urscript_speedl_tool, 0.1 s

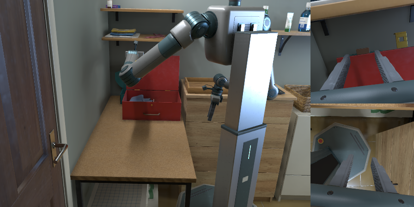R 372 679 1641, -15 99 8, 16 -6 99, 44. L -131 343 2031, 3 11 99, 100 0 -3, 61. Base. Camera 1548, 1 34 94, 100 -2 0

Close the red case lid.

speedl(in_tool([0.000, 0.000, 0.000, 0.00, 0.00, 0.00]), a=5) # right
rq_move(167) # right
speedl(in_tool([0.000, 0.000, 0.000, 0.00, 0.00, 0.00]), a=5) # left
rq_move(134) # left
set_base([0.000, 0.000, 0.00])
